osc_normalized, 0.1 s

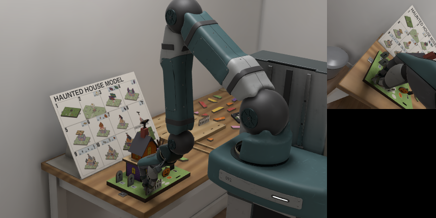R -5 -395 840, -7 -6 -100, -12 -99 7, 0, tips 15 38 125, 21 51 126, 4 54 125. Base. Camera 1074 470 1620, -75 -56 -35, -61 79 3

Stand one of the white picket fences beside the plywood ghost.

[0.000, 0.000, 0.000, 0.000, 0.000, 0.000, 1.00, -0.006, -0.032, 0.009, 0.000, 0.010, 0.006, 0.000, 0.007, 0.003, 0.000, 0.000, 0.000]
